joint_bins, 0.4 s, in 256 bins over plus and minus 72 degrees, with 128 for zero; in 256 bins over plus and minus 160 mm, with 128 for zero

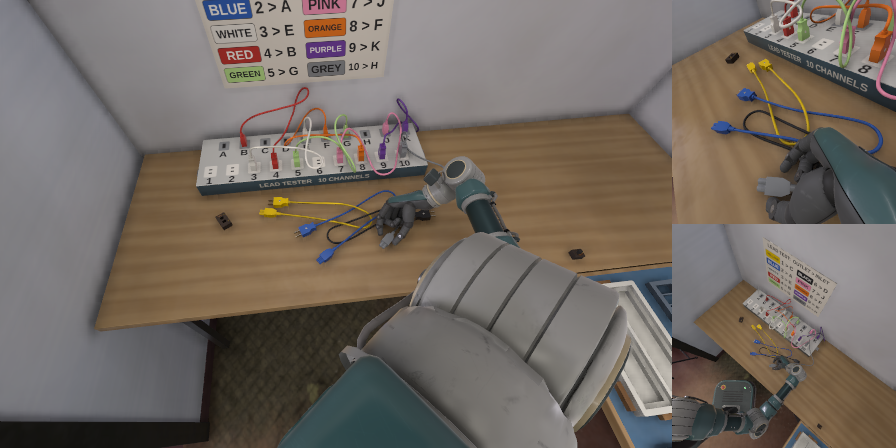R joints -17 32 40 78 80 -89 -21, 289 -426 17, -20 71 -67, 96 0 -29, 19, tips 15 22 124, 16 69 123, 6 44 75, -10 39 67, -21 39 60. Torso joints 785. Base. Head -45 57. Camera 99 -54 692, 38 -38 -84, -71 -71 0

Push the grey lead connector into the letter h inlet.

127 119 138 126 139 132 103 64 128 128 128 128 129 129 128 128 128 128 128 126 128 127 129 128 128 128 128 128 128
